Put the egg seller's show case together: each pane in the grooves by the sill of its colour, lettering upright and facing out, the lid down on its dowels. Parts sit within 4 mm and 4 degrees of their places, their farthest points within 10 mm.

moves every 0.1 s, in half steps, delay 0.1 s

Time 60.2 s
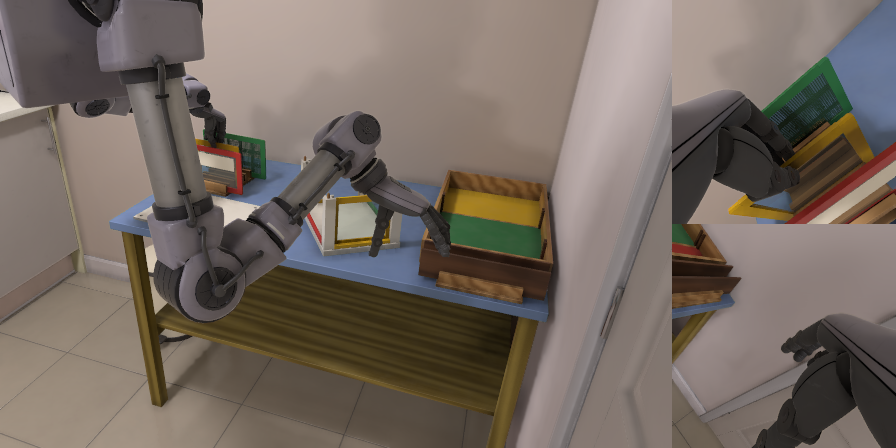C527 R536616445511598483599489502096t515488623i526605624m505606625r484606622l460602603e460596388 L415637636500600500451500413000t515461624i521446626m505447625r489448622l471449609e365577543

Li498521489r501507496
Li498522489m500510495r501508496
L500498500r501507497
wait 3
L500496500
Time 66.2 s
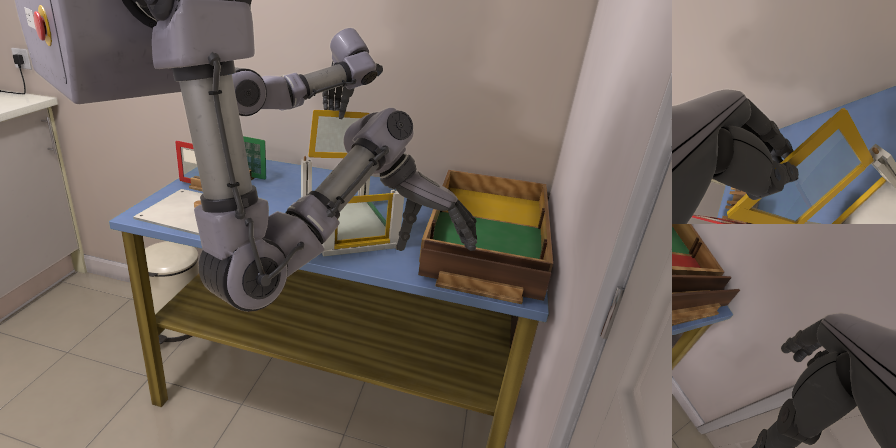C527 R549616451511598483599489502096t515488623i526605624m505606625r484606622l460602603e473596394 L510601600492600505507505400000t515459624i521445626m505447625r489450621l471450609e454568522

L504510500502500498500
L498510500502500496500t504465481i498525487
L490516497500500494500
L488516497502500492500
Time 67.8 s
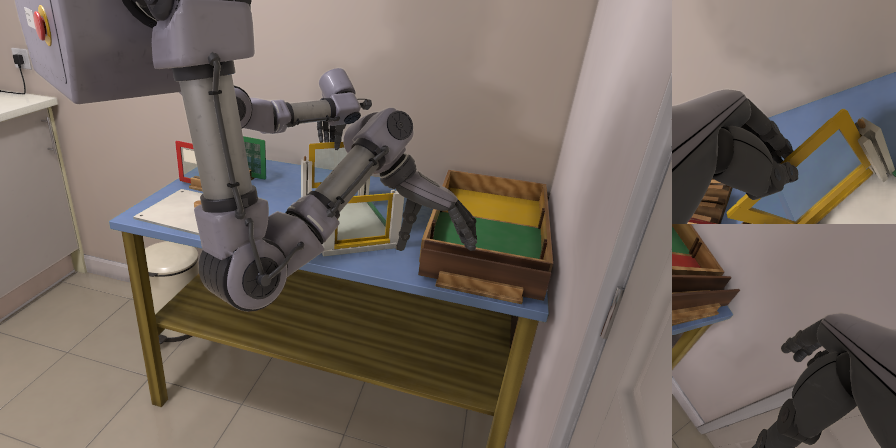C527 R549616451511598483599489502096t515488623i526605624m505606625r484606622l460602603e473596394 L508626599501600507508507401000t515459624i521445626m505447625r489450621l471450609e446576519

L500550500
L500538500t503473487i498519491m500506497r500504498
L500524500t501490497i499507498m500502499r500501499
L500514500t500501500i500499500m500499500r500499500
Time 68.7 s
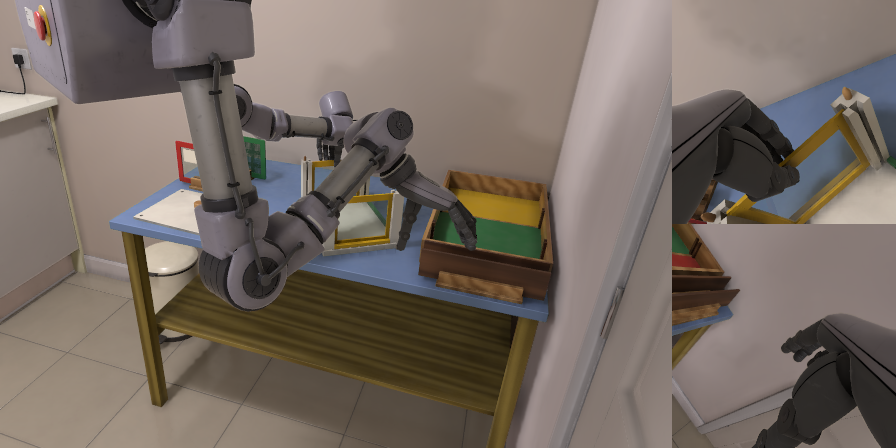C527 R549616451511598483599489502096t515488623i526605624m505606625r484606622l460602603e473596394 L508635599501600507508507401003t515462624i521443626m505445625r489448621l471448609e446575520

Lt500507500r499491500l499494500
Lt500504500i500497499l499493500
L500498500m500498500l499495501
L500482500t500503500i500498500m500495500r500495500l498493501
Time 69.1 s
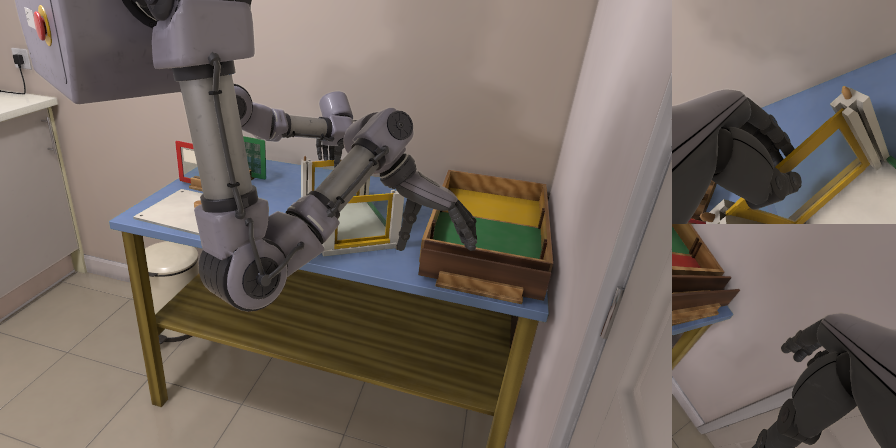C527 R549616451511598483599489502096t515488623i526605624m505606625r484606622l460602603e473596394 L508636599501600507508507401014t515468624i522437625m505440625r488439621l469440609e446576520

L498460502t500504500i500497500r500495500l499494500
L483440511498506500500
L465430524498514500500
L440448543498518502500l500499500
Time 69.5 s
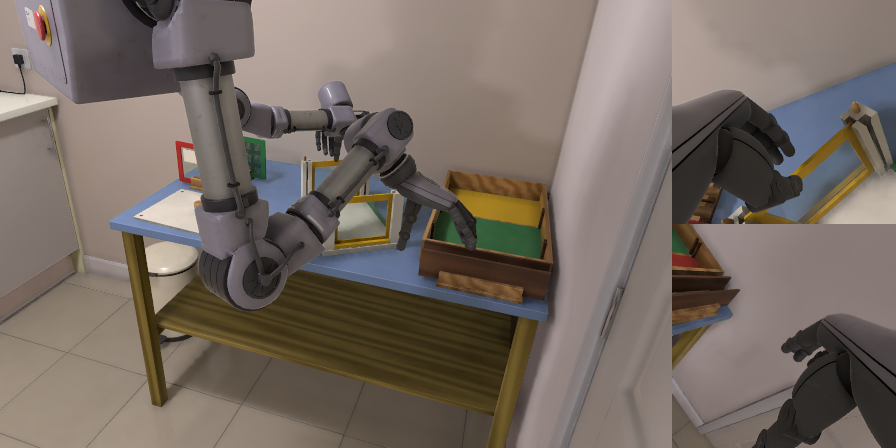C527 R549616451511598483599489502096t515488623i526605624m505606625r484606622l460602603e473596394 L505626601502600507505507400021t515472624i522435625m505435625r488434621l468434609e442579520

L419472558498520502500
L409490563498518502500
L409498563498518500500
L411500563498518500500
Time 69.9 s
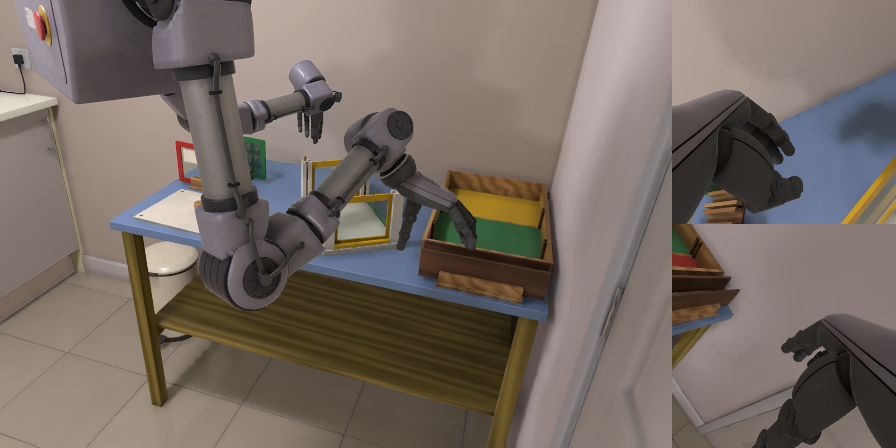C527 R549616451511598483599489502096t515488623i526605624m505606625r484606622l460602603e473596394 L488620613502600505491505401022t515472624i522434625m505435625r488434621l468433609e427584528

L409500563498516502500
L408500565498516502500
L410500565498516502500
L411498563498516502500
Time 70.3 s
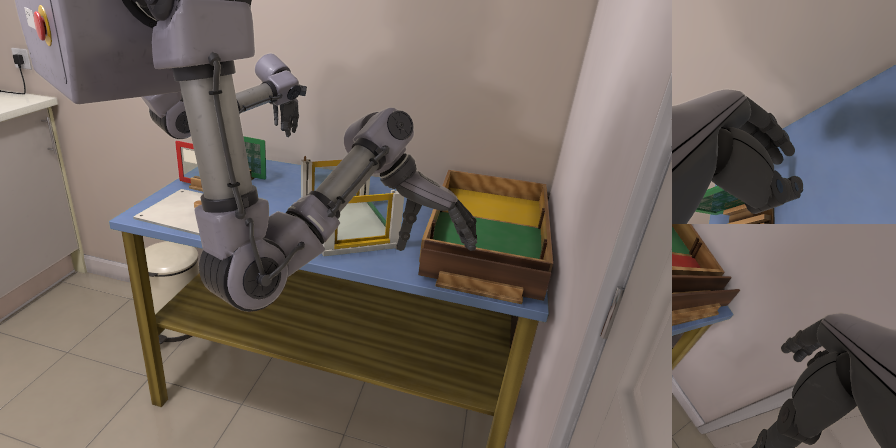C527 R549616451511598483599489502096t515488623i526605624m505606625r484606622l460602603e473596394 L468620627501600503478503403022t515472624i522434625m505435625r488434621l468433609e409584539

L409498563498516500500
L409500563498516500500
L409500563498518502500
L411500561498518502500
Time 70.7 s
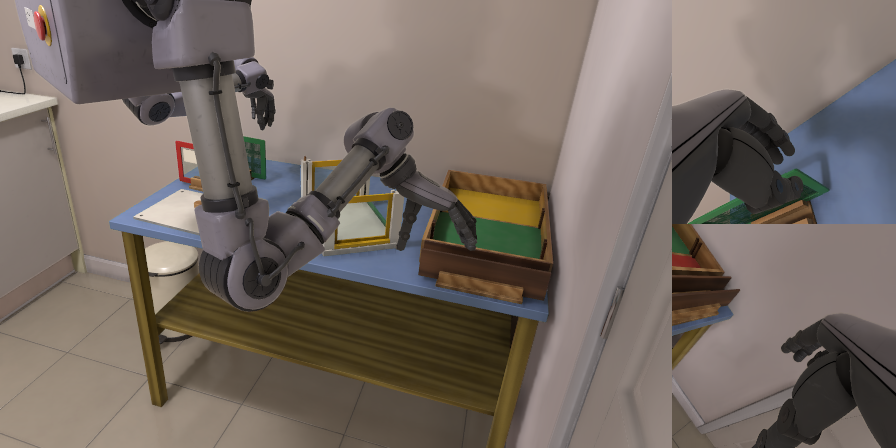C527 R549616451511598483599489502096t515488623i526605624m505606625r484606622l460602603e473596394 L448620640501600501465501406022t515472624i522434625m505435625r488434621l468433609e392578550

L411504563498516500500
L415520562500516500500
L423536554500514502500
L450554533500508502500
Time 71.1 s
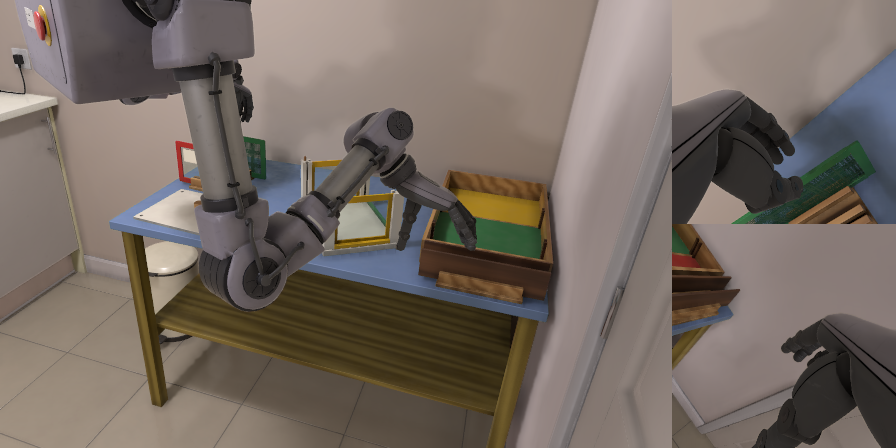C527 R549616451511598483599489502096t515488623i526605624m505606625r484606622l460602603e473596394 L429623654500600500453500411022t515472624i522434625m505435625r488434621l468433609e385569559

L479564513m500501500r500501500l500501500
L498558502t500497500i500503500m500503500r500503500l501503500
L502546500500500500500t500493499m500501500
L500522500t500500501i500499500r500500501l500501500
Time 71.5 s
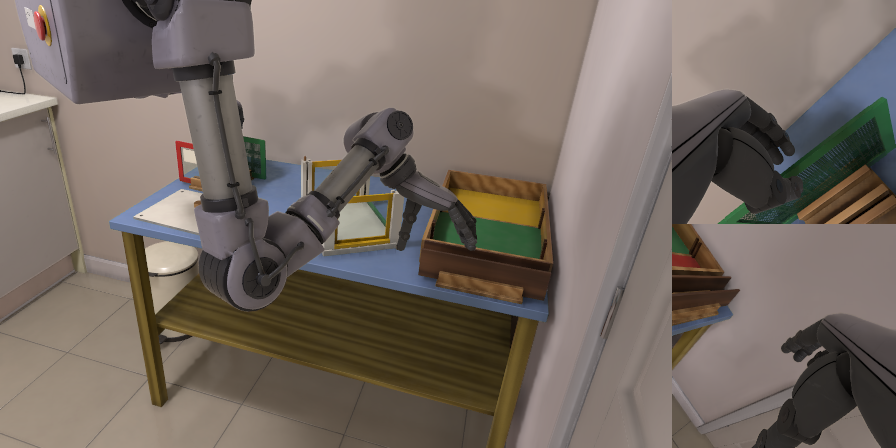C527 R549616451511598483599489502096t515488623i526605624m505606625r484606622l460602603e473596394 L424635657500600500451500413019t515471624i522436625m505436625r488436621l468435609e391568560

Lt500499500i500501500m500501500r500501500l500501500
Lt501492498i500505499m500503499
L502500500t500499500i500500501m500500501
Lt500500501i500501501m500502501r500502500l500501500
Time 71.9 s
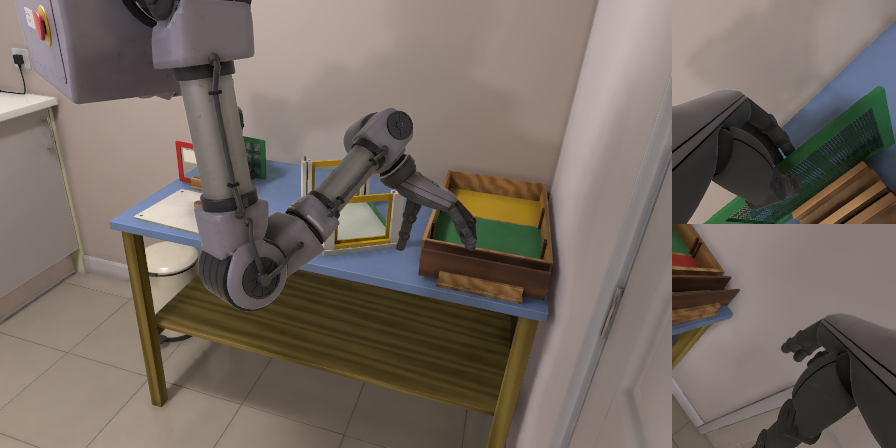C527 R549616451511598483599489502096t515488623i526605624m505606625r484606622l460602603e473596394 L424637656500600500451500413011t516465623i522439625m505438624r488437622l468436609e392569560

Lt499500502i500503501m500504501r500505500l501504500
Li499506500m500506500
Lt500495500i499507500m500506500r500505500l501504500
Lt500493499i499507499m500506499r500505500l501504500
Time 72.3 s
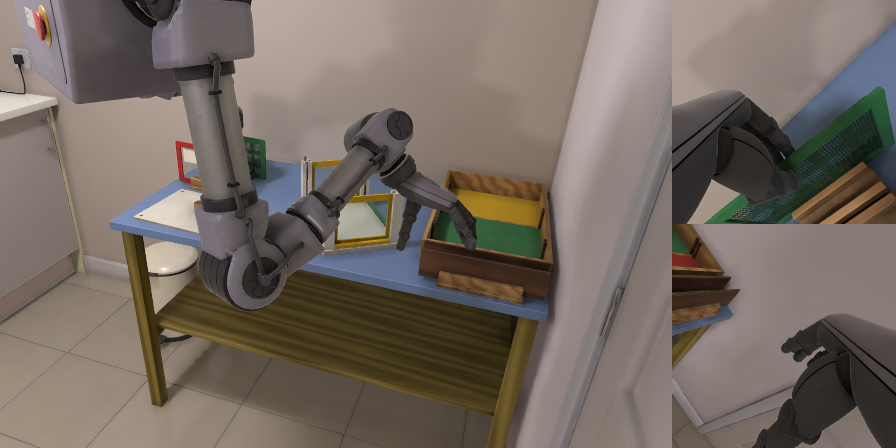C527 R549616451511598483599489502096t515488623i526605624m505606625r484606622l460602603e473596394 L424637656500600500451500413008t515465625i521442626m505442626r488441622l469440609e392569560

Li499507499m500506499r500505500l501504500
Lt500498499i500503499m500501499r500505500l501505500
Lt502484493i499509496m500503498r501506500l501507500
Lt504469485i499516492m500507496
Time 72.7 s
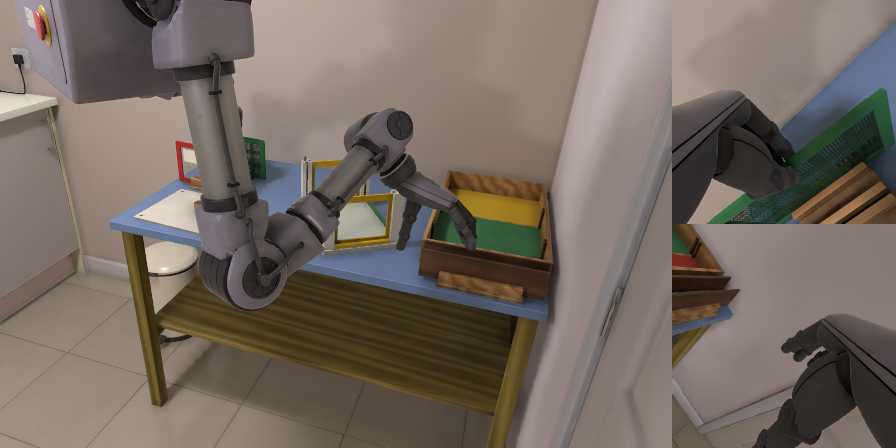C527 R549616451511598483599489502096t515488623i526605624m505606625r484606622l460602603e473596394 L424637656500600500451500413002t515463625i521446626m505446625r489447622l470445609e392569560

L500498500t506461478i498521489m500510495r500506497
Lt506463479r501507497
hold
L500498500
